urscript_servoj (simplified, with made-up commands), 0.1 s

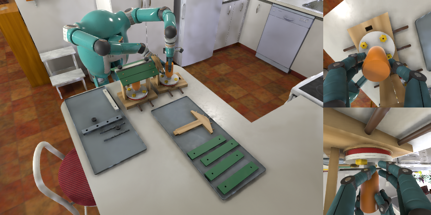R joints 105 17 -94 95 29 -73 14, 537 154 72, 82 25 -52, -29 96 0, 4, tips 0 -11 145, 12 10 147, -12 10 146. L joints 110 44 -88 62 -72 89 0, 586 145 139, 0 0 -100, 76 -65 0, 49, tips 0 33 145, 12 -32 146, -12 -33 146. Torso joints 472. Base. Camera 1431 -642 874, -55 47 -69, 65 76 0
right: servoj([1.8376, 0.3030, -1.6359, 1.6658, 0.5117, -1.2696, 0.2488])
right: rq_move(248)
right: set_thumb([0.000, -0.011, 0.145])
right: set_index([0.012, 0.010, 0.147])
right: set_middle([-0.012, 0.010, 0.146])
left: servoj([1.9242, 0.7662, -1.5294, 1.0893, -1.2620, 1.5555, -0.0017])
left: rq_move(157)
left: set_thumb([0.000, 0.033, 0.145])
left: set_index([0.012, -0.032, 0.146])
left: set_middle([-0.012, -0.033, 0.146])
set_torso([0.472])
set_base([0.000, 0.000, 0.0000])

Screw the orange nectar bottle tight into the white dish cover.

right: rq_move(247)
left: servoj([1.9224, 0.7666, -1.5294, 1.0902, -1.2622, 1.5532, -0.0014])
left: rq_move(141)
left: set_thumb([0.000, 0.038, 0.145])
left: set_index([0.012, -0.038, 0.146])
left: set_middle([-0.012, -0.039, 0.146])
set_base([0.000, 0.000, -0.0001])
